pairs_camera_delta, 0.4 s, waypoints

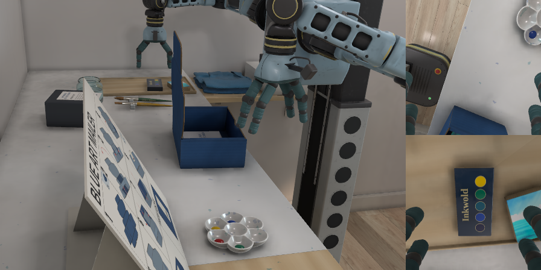R -175 -260 1642, -5 93 37, 99 0 15, 95, tips 19 -55 132, 19 56 132, -19 56 132, -19 -56 131. L 140 -32 907, -3 93 36, -83 17 -53, 112, tips 18 66 131, 19 -66 131, -19 -66 131, -19 67 131. Base. Camera 486, 5 -92 -38

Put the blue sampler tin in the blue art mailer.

R: position x=+0 y=+20 z=+9 grip=-18 thumb thumb_x=+0 thumb_y=+10 thumb_z=-1 index index_x=+0 index_y=-9 index_z=-1 middle middle_x=+0 middle_y=-9 middle_z=-1 ring ring_x=+0 ring_y=+10 ring_z=-1 | L: position x=+0 y=+0 z=+0 grip=-1 thumb thumb_x=+0 thumb_y=+0 thumb_z=+0 index index_x=+0 index_y=+0 index_z=+0 middle middle_x=+0 middle_y=+0 middle_z=+0 ring ring_x=+0 ring_y=+0 ring_z=+0 | base forward=+0 left=+0 turn_left=+0.0
